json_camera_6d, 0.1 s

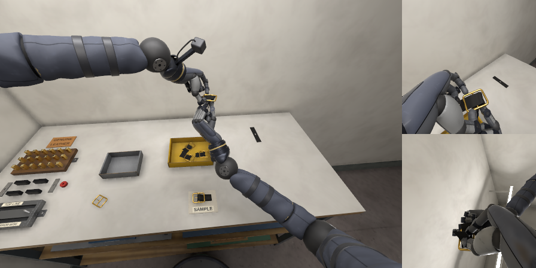R 26 -103 534, 24 -96 17, -95 -27 -15, 0, tips 14 38 125, 17 51 125, 7 45 65, -10 42 58, -22 41 53. L 18 -121 535, 45 70 56, -24 69 -68, 21, tips 18 -22 107, 17 -70 108, 6 -45 63, -10 -43 57, -22 -42 51. Base. Head 0 46. Camera 620, 0 -69 -72
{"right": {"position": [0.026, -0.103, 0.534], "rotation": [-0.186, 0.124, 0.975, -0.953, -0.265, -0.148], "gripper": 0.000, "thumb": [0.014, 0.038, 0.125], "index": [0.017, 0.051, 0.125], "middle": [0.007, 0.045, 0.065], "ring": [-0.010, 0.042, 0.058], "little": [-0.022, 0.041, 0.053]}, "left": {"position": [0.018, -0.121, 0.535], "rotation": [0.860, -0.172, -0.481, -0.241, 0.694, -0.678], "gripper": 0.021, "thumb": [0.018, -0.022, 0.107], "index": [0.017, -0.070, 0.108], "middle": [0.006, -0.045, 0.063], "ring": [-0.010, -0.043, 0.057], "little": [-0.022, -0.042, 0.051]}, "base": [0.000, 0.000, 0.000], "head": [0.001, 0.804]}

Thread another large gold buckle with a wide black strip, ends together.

{"right": {"position": [0.026, -0.104, 0.536], "rotation": [-0.186, 0.124, 0.975, -0.953, -0.265, -0.148], "gripper": 0.001, "thumb": [0.016, 0.048, 0.122], "index": [0.018, 0.043, 0.123], "middle": [0.007, 0.045, 0.065], "ring": [-0.011, 0.042, 0.058], "little": [-0.021, 0.041, 0.053]}, "left": {"position": [0.018, -0.121, 0.534], "rotation": [0.860, -0.172, -0.481, -0.241, 0.695, -0.678], "gripper": 0.006, "thumb": [0.018, -0.028, 0.104], "index": [0.018, -0.061, 0.105], "middle": [0.006, -0.045, 0.063], "ring": [-0.010, -0.043, 0.057], "little": [-0.022, -0.042, 0.052]}, "base": [0.000, 0.000, 0.000], "head": [0.001, 0.804]}
